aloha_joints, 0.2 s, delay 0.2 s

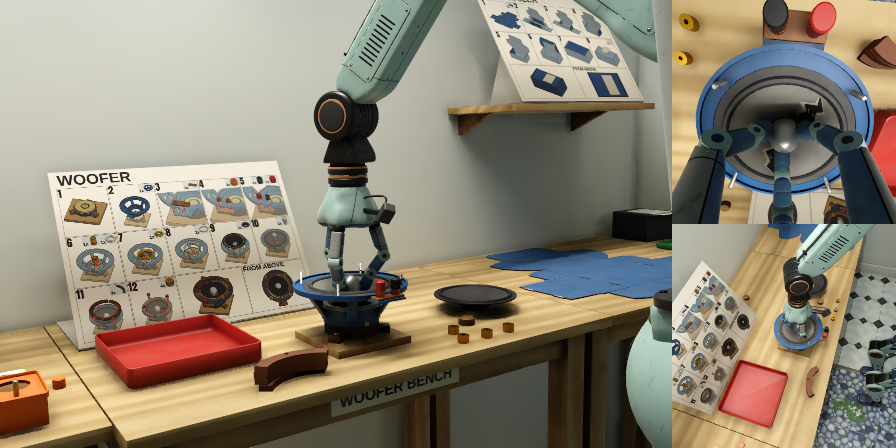R joints -16 35 101 -4 36 -41, 474 145 90, 1 0 -100, 49 87 0, 25, tips 0 -21 146, 17 12 146, -18 8 146. Torso joints 280. Base. Camera -350 746 321, 81 -57 -14, -58 -82 -3
[-0.287, 0.614, 1.762, -0.068, 0.633, -0.717, 0.18, 0.000, -0.021, 0.146, 0.017, 0.012, 0.146, -0.018, 0.008, 0.146, 0.280, 0.000, 0.000, 0.000]

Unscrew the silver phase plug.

[-0.292, 0.612, 1.765, -0.076, 0.636, -1.524, 0.07, 0.000, -0.010, 0.141, 0.007, -0.003, 0.139, -0.006, 0.008, 0.141, 0.280, 0.000, 0.000, 0.000]
